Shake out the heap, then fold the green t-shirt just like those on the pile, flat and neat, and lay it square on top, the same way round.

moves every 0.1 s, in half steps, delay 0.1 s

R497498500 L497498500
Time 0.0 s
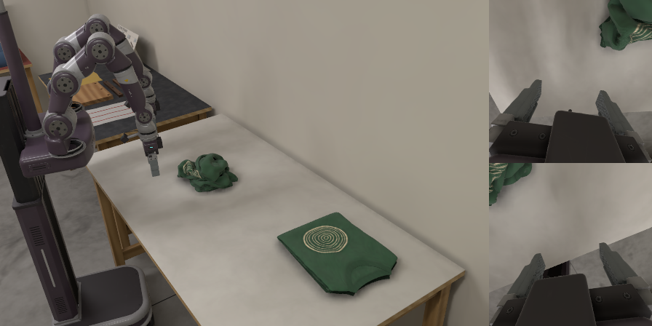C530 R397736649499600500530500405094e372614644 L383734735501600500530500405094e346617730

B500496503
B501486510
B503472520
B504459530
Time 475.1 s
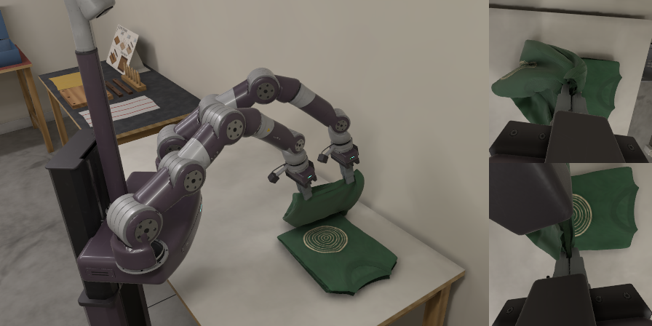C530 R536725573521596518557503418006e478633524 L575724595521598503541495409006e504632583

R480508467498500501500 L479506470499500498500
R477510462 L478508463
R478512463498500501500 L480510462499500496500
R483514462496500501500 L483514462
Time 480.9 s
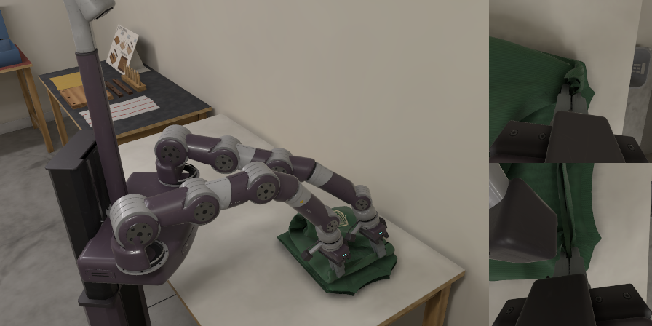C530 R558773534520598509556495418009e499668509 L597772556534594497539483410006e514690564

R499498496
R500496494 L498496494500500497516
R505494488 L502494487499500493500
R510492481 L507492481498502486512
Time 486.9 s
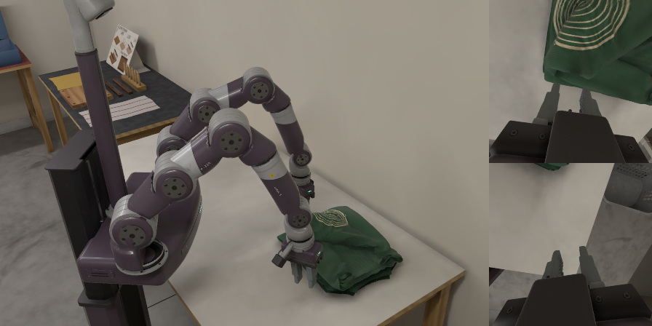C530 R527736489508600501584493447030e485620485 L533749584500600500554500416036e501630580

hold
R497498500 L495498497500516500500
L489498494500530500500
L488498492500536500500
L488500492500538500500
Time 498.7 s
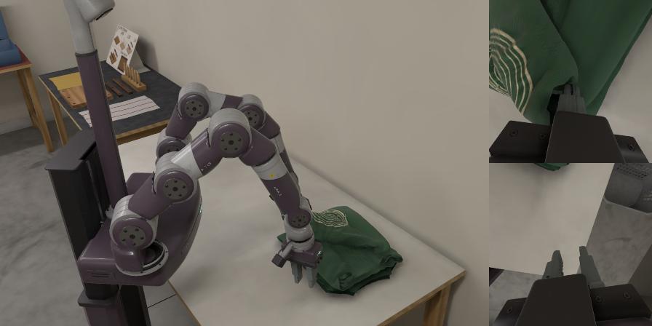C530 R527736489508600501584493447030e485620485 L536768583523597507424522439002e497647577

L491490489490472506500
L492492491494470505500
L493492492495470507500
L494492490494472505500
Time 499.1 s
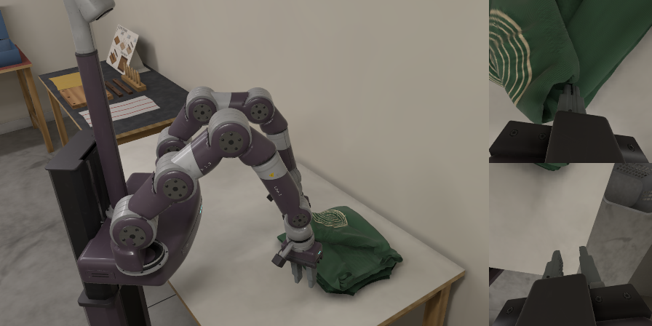C530 R527736489508600501584493447030e485620485 L534766581517598505438515423002e503643577

L494494490494472505500
L495492491494470505500
L495492491494470505500
L496492490495470504500
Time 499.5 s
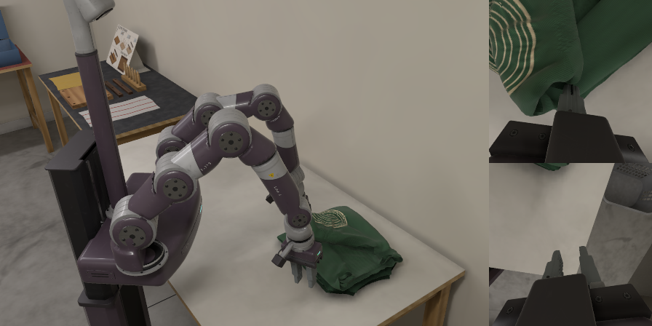C530 R527736489508600501584493447030e485620485 L533765579512599503457508410002e508641576

L496492490495472504500
L496490490494472505500
L495492488494470505500
L497492487494472505500
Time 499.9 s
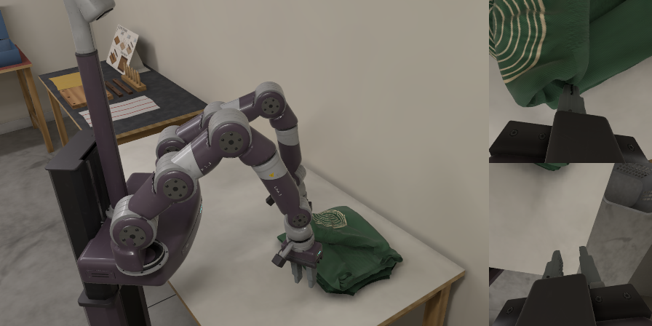C530 R527736489508600501584493447030e485620485 L533763577508600502477504403002e509639575

L498494491495482504500
hold
hold
hold
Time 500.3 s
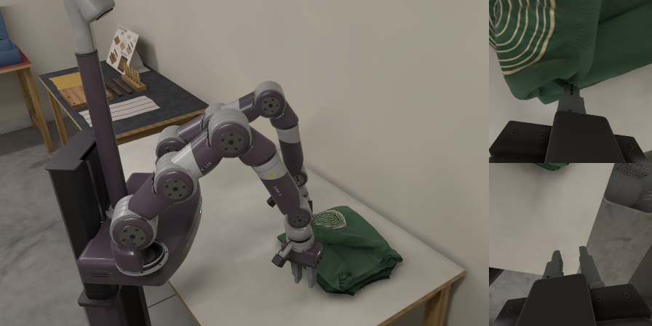C530 R527736489508600501584493447030e485620485 L533763576505600500488501401002e509639575

hold
hold
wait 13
L496496495500486500500
L494492490500472500500
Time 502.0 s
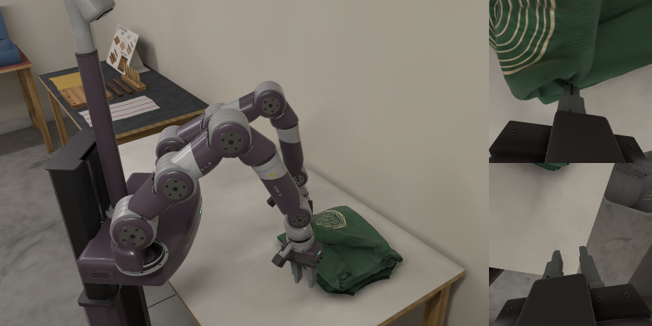C530 R527736489508600501584493447030e485620485 L532763576505600500491501400002e509639575

L494490487498466501500
L495492486500466503500
L495492486500468503500
L495492486498468501500
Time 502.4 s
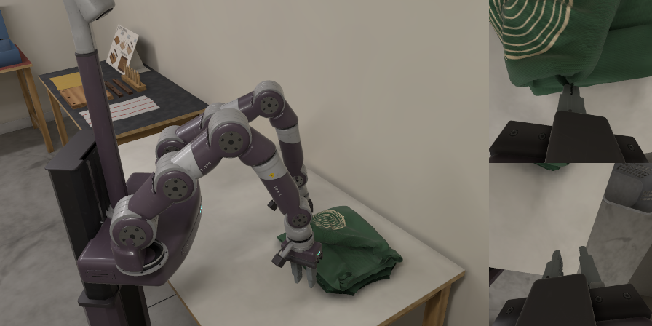C530 R527736489508600501584493447030e485620485 L532761573504600501516500401002e508638572

L495492486498466501500
L495492486498466501500
L495494486500468503500
L498494486500468503500
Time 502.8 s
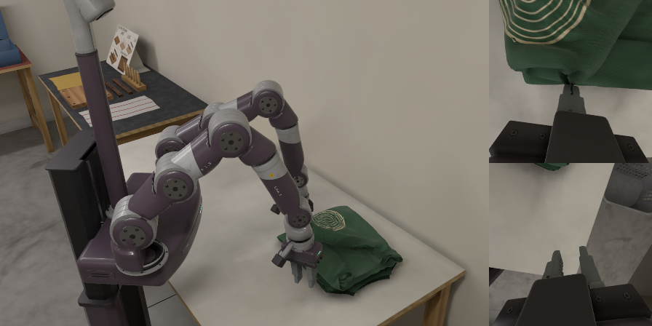C530 R527736489508600501584493447030e485620485 L531760569502600501543500410002e508637570

L498494486498466501500
L498494486498466501500
L498494486498468501500
L500494484500468500500
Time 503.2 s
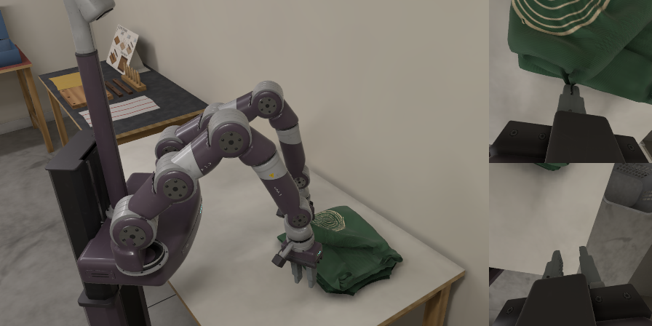C530 R527736489508600501584493447030e485620485 L531759566501600500565500424002e507636568

L500494484500468500500
L501494483499466498500
L501494483499466498500
L503496482499468498500
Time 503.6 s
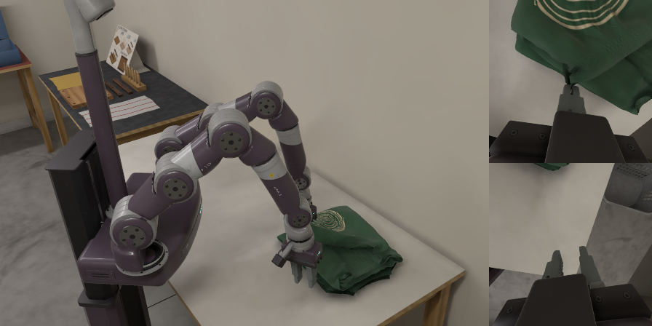C530 R527736489508600501584493447030e485620485 L532758563501600500580499440002e507636566

L503496482497468497500
L503494482499466496500
L504494480500466497500
L504496480499468498500
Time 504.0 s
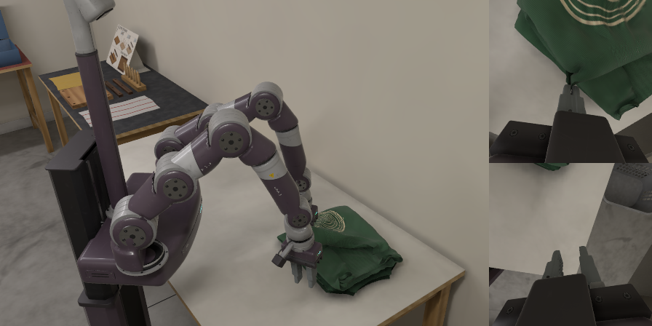C530 R527736489508600501584493447030e485620485 L533757559503600500594497465002e506635563

L505496482499468498500
L505496482499468498500
L507496481499466496500
L508498482499466496500
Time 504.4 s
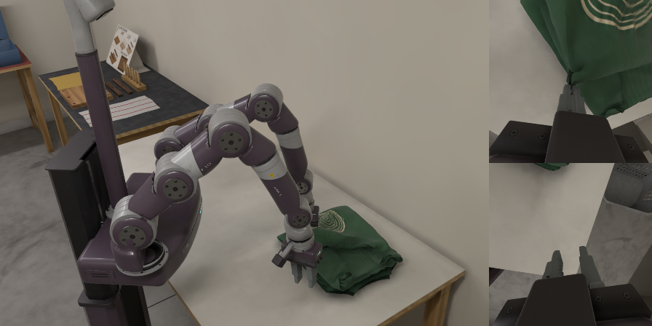C530 R527736489508600501584493447030e485620485 L535757555505600500599495486002e506635560

L510498478497468497500
L513498475497468497500
L515500474497468497500
L515502474497470497500
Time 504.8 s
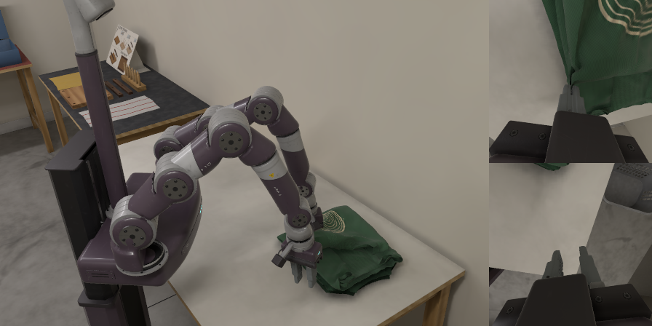C530 R527736489508600501584493447030e485620485 L538757549507600499599493513002e506637557

L515502474496472495500
L515504474496472495500
L515504474497472497500
L514504477497474497500
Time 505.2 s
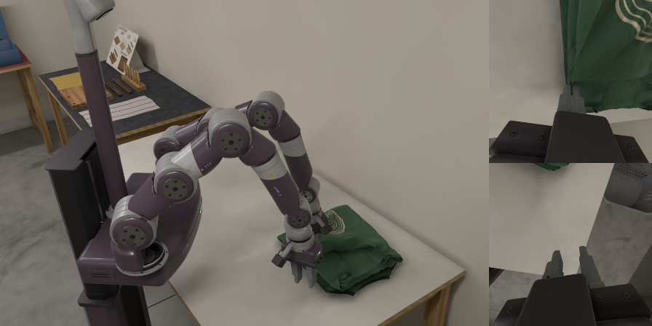C530 R527736489508600501584493447030e485620485 L542759544510600499594491534002e506639553

L508502485499484496500
hold
hold
hold
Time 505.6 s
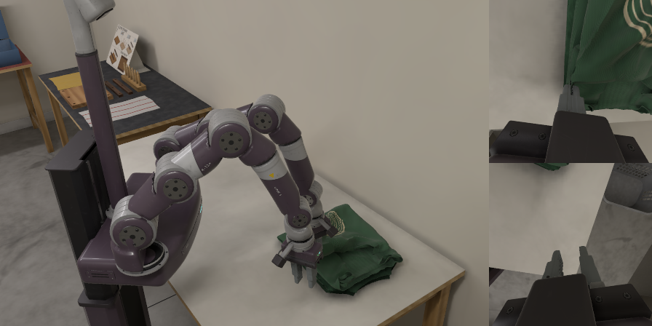C530 R527736489508600501584493447030e485620485 L543759542511599499592490538002e506640552

hold
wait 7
L500490500501498504500
L503482497504496507500
L506480495507494508500
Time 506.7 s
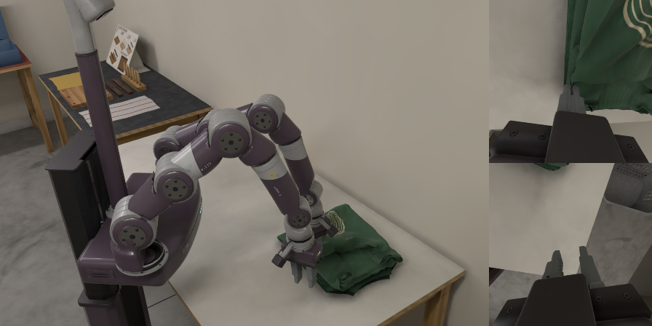C530 R527736489508600501584493447030e485620485 L543758542509600500592492539002e506639552

L505480493507494508500
L503478495504494507500
L503478495504496507500
L505480496505496506500
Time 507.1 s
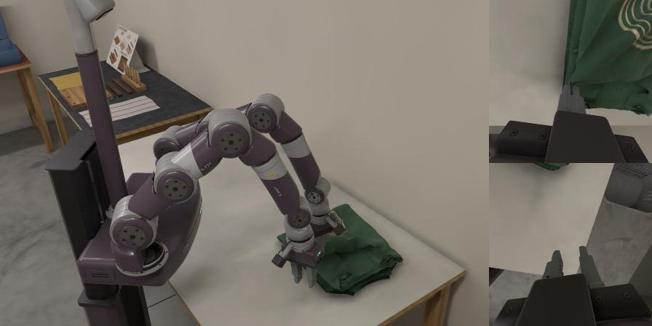C530 R527736489508600501584493447030e485620485 L544753541503600504590495543002e505638550

L505480496505496506500
L502486496504496505500
hold
hold
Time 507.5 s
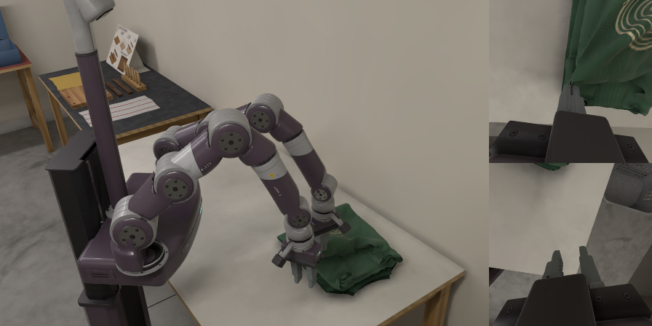C530 R527736489508600501584493447030e485620485 L546750540499600507589497545002e505638550

hold
hold
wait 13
L497488497495500497500
L498478494492500494500
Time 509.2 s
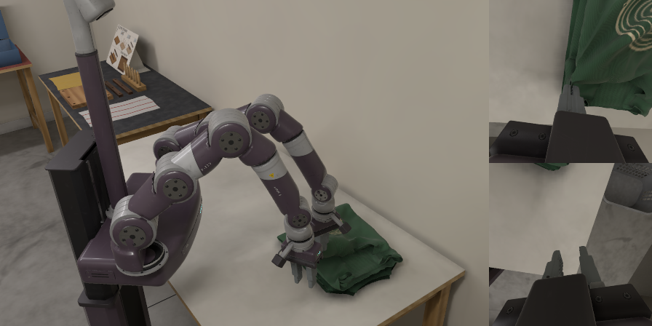C530 R527736489508600501584493447030e485620485 L545750540500600506589497545002e505637550

L498472494489500494500
L496472493488500492500
L501472492488500492500
L501472492489500494500
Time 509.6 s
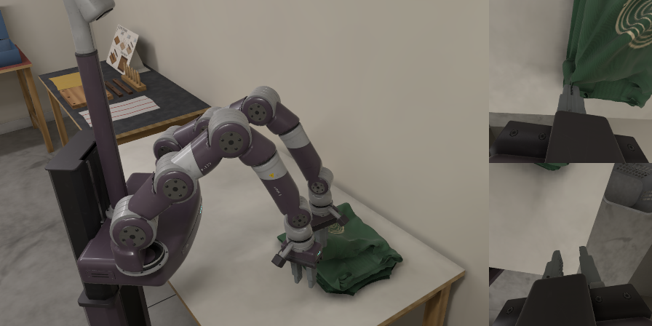C530 R527736489508600501584493447030e485620485 L545745539506600498589496545002e502631552

L499472493491500492500
L498476494491500492500
L499484496
L499492498
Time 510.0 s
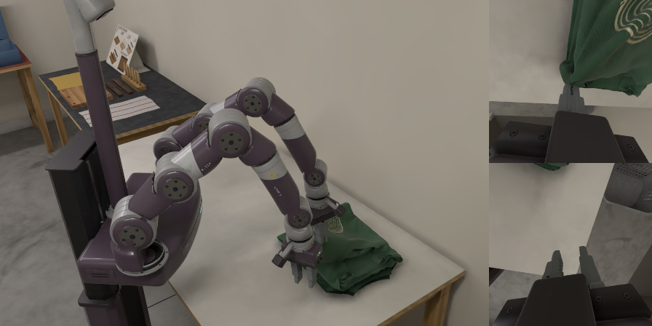C530 R527736489508600501584493447030e485620485 L545740537511599491589494545002e499627554

hold
hold
hold
hold
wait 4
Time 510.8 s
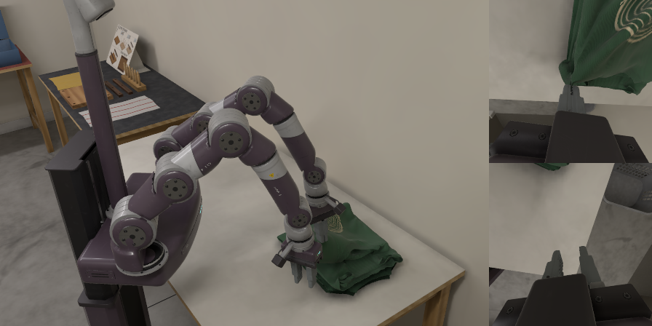C530 R527736489508600501584493447030e485620485 L546739537510599491589495545002e499627554

hold
R501506520505506488503
R504512541510510475505
R504512541510508475500
R502508527507506481500 L497498500499500498500
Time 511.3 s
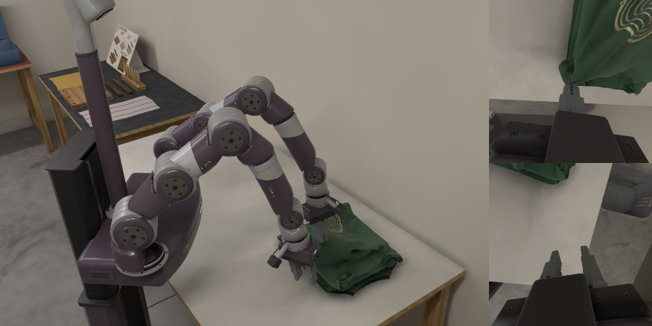C530 R528739495521598505580486442035e484620487 L546739537510599491589495545002e499627554

R504504520505506485500e488510508 Le503502500
R503504519507506486503
R500508521505508485500
R496514522507508483500
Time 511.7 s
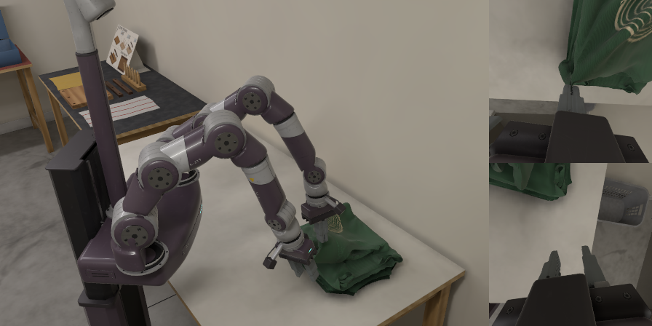C530 R530740500533594508575479437038e478624489 L546739537511599491589494545002e499627554

R494516524508506482500
R493510517507504486500
hold
R497502500
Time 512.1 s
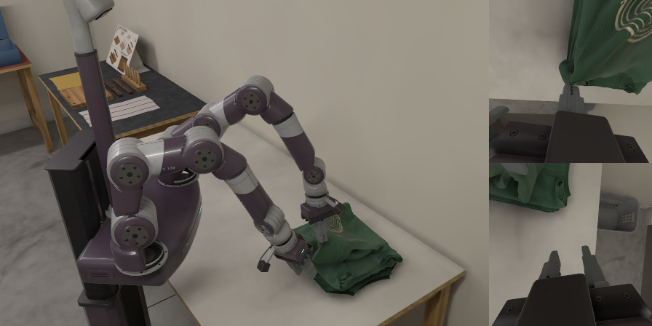C530 R529742503542590510571474434038e467632489 L545739537511599491589494545002e500627554

hold
R497500500
hold
hold
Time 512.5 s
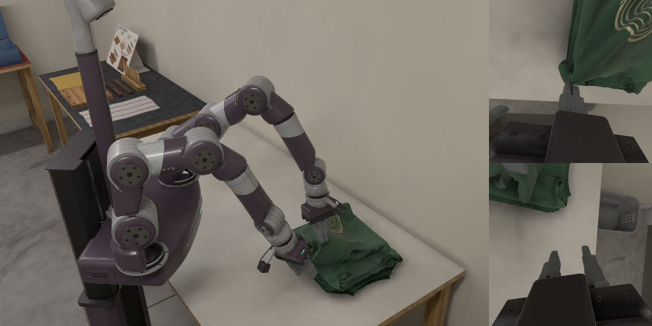C530 R529742503542590510571475434038e468632489 L546739537511599491589494545002e500627554

R497500500502502499503
R499508511505504490500e518500508 Le502502499
R500516527514506483500e530504516
R498520547528502478500e530514513
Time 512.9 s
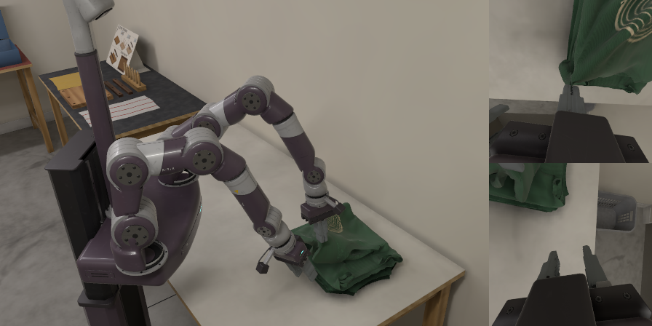C530 R530744503547588509567471432041e469632490 L545739537511599491589494545002e500627554

R495524555538498480505e524528503
R491522542537498484500e520536496
R494520532534498484503 L497496500
R495520528532496485500
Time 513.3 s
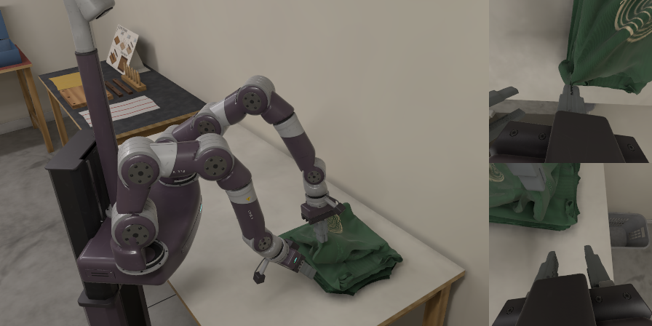C530 R529749514559574534565483426050e474639490 L546739537511599491589494545002e500627554

R495520528532496485503
R495522525532498485500
R494522524532498485500
R493522522532498485500
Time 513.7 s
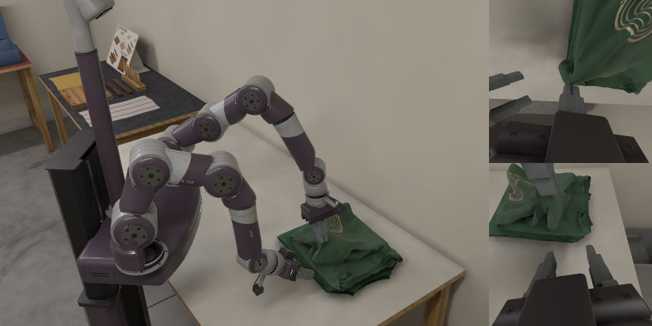C530 R529754519564560549565493424053e478651488 L546739537511599491589494545002e500627554

R492522518531498486500
R495514510521500490500
R497504503508500493503
hold
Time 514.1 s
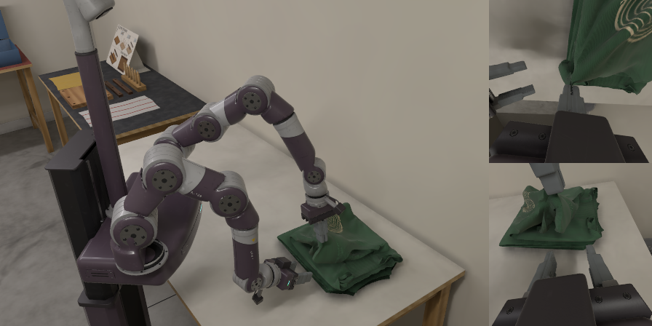C530 R528757522567547558565500424056e480661487 L546739537511599491589494545002e500627554

R499498498
hold
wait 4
R500498500
hold
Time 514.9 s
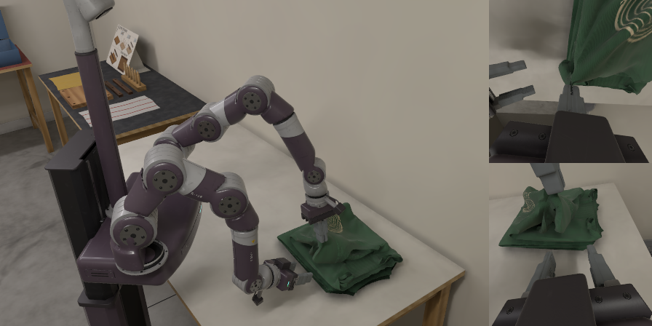C530 R528757522567547558565500424056e480662487 L546739537511599491589494545002e500627554

R498500501
hold
hold
R498498515500504500497
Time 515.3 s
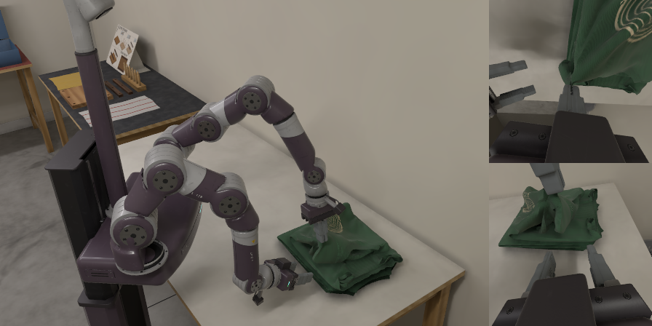C530 R528757522567547558565500424056e480662487 L546739537511599491589494545002e500627554

R498498531501506502496
R500498537501508502500
R505500536500508500500
R511500533500508500500
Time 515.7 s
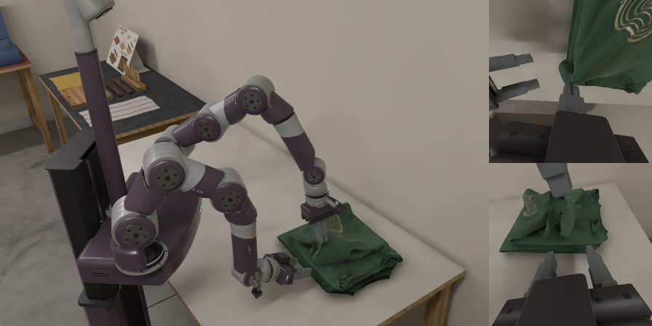C530 R529758530570547554560500420052e479662495 L546739537511599491589494545002e500627554

R518500530500508500496
R522498528
R525498526
R525500523
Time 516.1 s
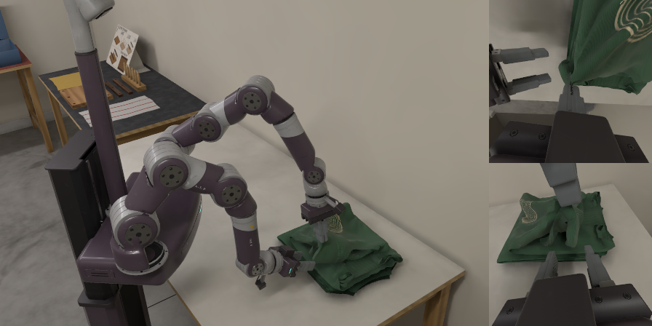C530 R534758535572547551558500419048e479663500 L546739537511599491589494545002e500627554

R525498523500500500497
R527498522
R527496519
R515498511
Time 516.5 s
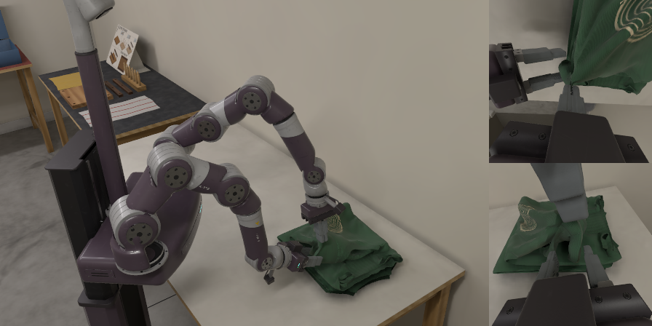C530 R540758540572547551558500419045e480664502 L546739537511599491589494545002e500627554

hold
hold
hold
hold
R499500498500500500492
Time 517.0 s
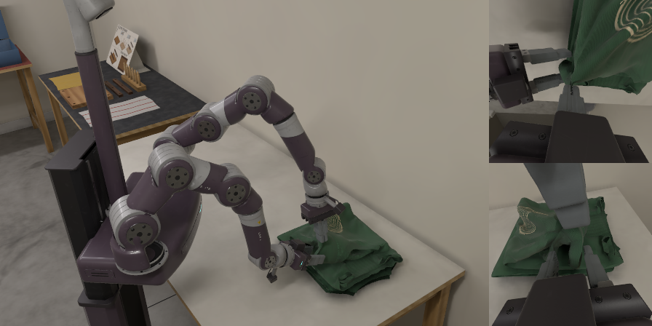C530 R541758541572547551558500419042e480664503 L546739537511599491589494545002e500627554

R502500499
R503500497500500500492
R502500496
R502500496500500500492
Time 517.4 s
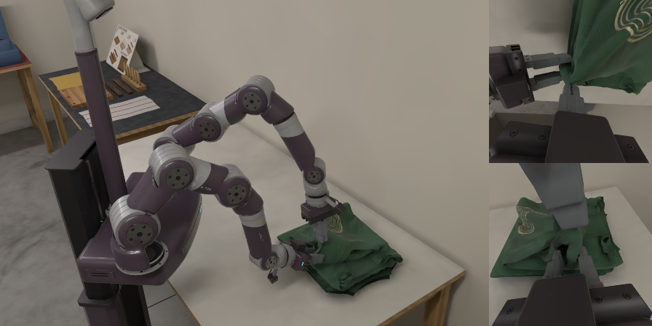C530 R542758540572547551558500419028e481665502 L546739537511599491589494545002e500627554

hold
R502498499500500500492
hold
R499498498500500500495
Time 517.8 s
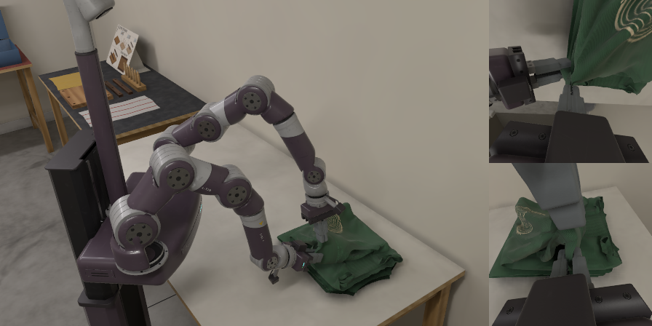C530 R542759540571547551558500419012e481665502 L546739537511599491589494545002e500627554

R497498500
R497498500500500500497
hold
hold
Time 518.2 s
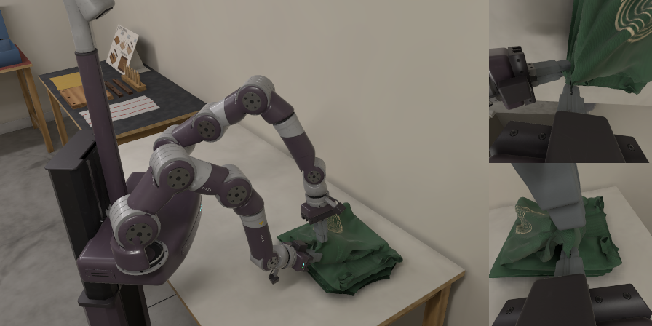C530 R542759540571548551558500419004e481665502 L546739537511599491589494545002e500627554

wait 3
L497498500500500500510
L497498500500500500508
hold
hold
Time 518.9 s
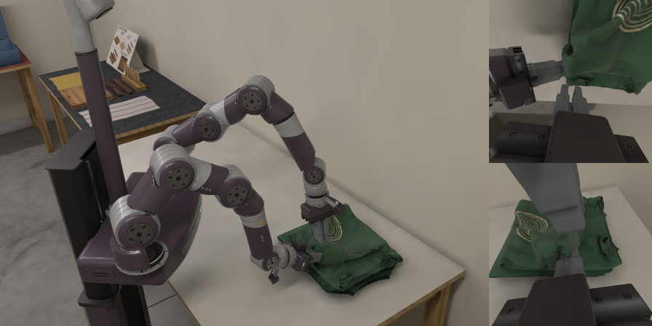C530 R542759540571548551558500419004e481665502 L546739537511599491589494545010e500627554

L499498498500500500510
hold
hold
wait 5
R497500503 L515502492504500505500
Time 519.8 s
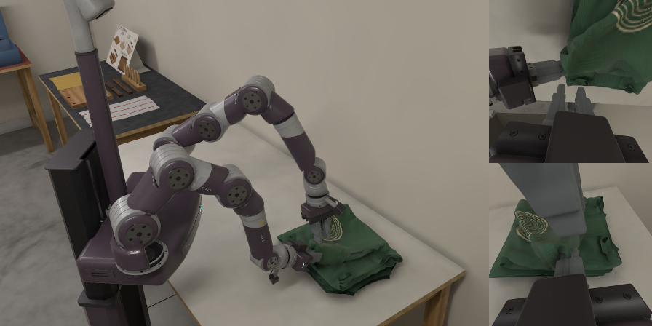C530 R542759540571548551558500419004e481665502 L546739537511599491589495545020e500627554

R495500504 L532506485509500511500
R497502505 L539512484512500514500
R497502505 L538518488513500512500
R494502505 L529528496509500508500
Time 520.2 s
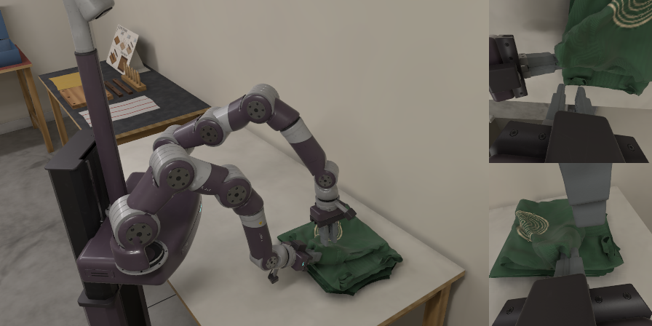C530 R542759541571548551558500419004e481666503 L553742535503600498589499545020e505637550

R494502505 L520536501
R494500505 L514540504
R497500505 L511544504
R495500504 L508546503
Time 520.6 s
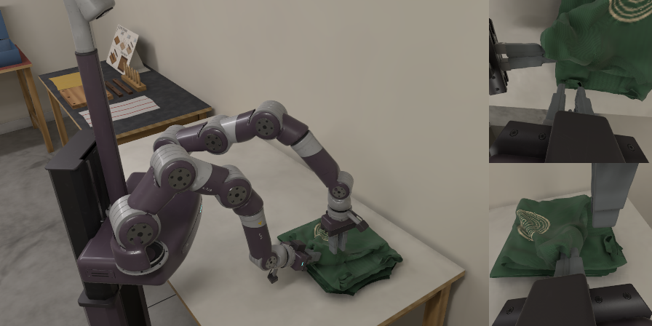C530 R541760542571547551558500419004e481666504 L558751535500600501589500545020e509647550

R497500503 L505542503
L503526503
hold
R497498500 L497498500
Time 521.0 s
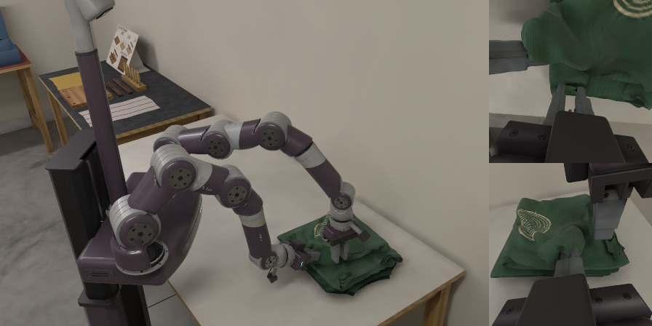C530 R541760543571548551558500419004e480667504 L559758536500600500589500545020e510652550

hold
hold
hold
L497508500
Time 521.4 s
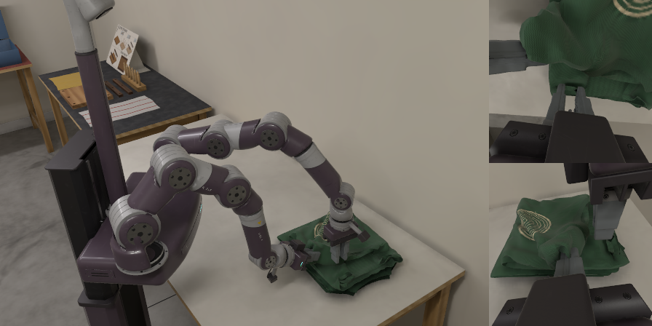C530 R541760543571548551558500419004e480667504 L559758535500600500589499545020e510652550

L496520501
L496524501
L496524501
L496524501
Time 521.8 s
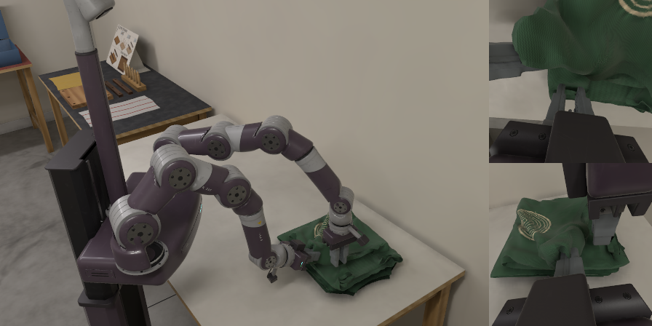C530 R541760543571548551558500419004e480667504 L558763536500600500589500545020e511656550

L496524501
L497524500
L497524500
L497524497497498500500
